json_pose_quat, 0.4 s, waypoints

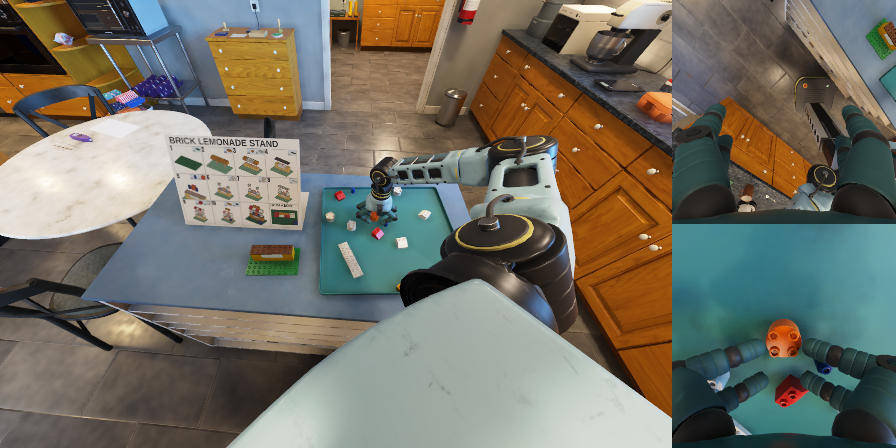R 391 -485 14, 0 0 -100, -73 -68 0, 29, tips 19 -23 109, 19 23 109, -19 23 110, -19 -23 109. L 355 353 565, 0 0 -100, 0 -100 0, 112, tips 19 66 131, 19 -66 131, -19 -66 131, -19 66 131. Base. Head -41 52. Camera 109 -50 646, 46 -40 -79, -66 -75 0
{"right": {"position": [0.391, -0.485, 0.014], "rotation": [0.000, 0.917, -0.398, -0.001], "gripper": 0.029, "thumb": [0.019, -0.023, 0.109], "index": [0.019, 0.023, 0.109], "middle": [-0.019, 0.023, 0.110], "ring": [-0.019, -0.023, 0.109]}, "left": {"position": [0.355, 0.353, 0.565], "rotation": [0.000, 1.000, 0.000, -0.001], "gripper": 0.112, "thumb": [0.019, 0.066, 0.131], "index": [0.019, -0.066, 0.131], "middle": [-0.019, -0.066, 0.131], "ring": [-0.019, 0.066, 0.131]}, "base": [0.000, 0.000, 0.000], "head": [-0.722, 0.915]}

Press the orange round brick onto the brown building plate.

{"right": {"position": [0.392, -0.484, 0.013], "gripper": 0.021, "thumb": [0.019, -0.018, 0.109], "index": [0.019, 0.018, 0.109], "middle": [-0.019, 0.017, 0.109], "ring": [-0.019, -0.018, 0.109]}, "left": {"rotation": [0.001, 1.000, 0.000, -0.002]}, "head": [-0.719, 0.915]}
